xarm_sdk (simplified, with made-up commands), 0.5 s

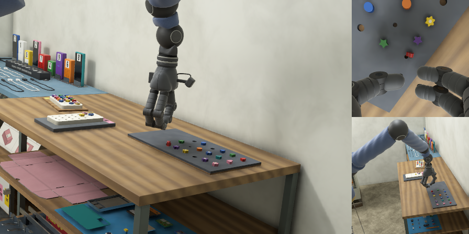R 443 -762 63, 0 1 -100, -85 53 1, 16, tips 0 -20 159, 15 19 160, -15 18 160. Base. Camera -1002 -502 429, 95 -20 -22, -18 -98 9
arm.set_servo_cartesian([443.4, -761.7, 63.4, 179.5, 0.7, -122.1])
arm.set_gripper_position(90)
arm.move_thumb(0.0, -20.1, 158.9)
arm.move_index(15.2, 18.8, 160.5)
arm.move_middle(-15.2, 18.4, 159.9)
base.move(0.0, 0.0, 0.0)

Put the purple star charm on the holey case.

arm.set_servo_cartesian([408.0, -798.3, 29.5, 180.0, 0.3, -114.7])
arm.move_thumb(0.0, -20.6, 158.8)
arm.move_index(15.2, 18.5, 160.3)
arm.move_middle(-15.2, 17.9, 160.2)
base.move(0.1, -0.1, 0.0)
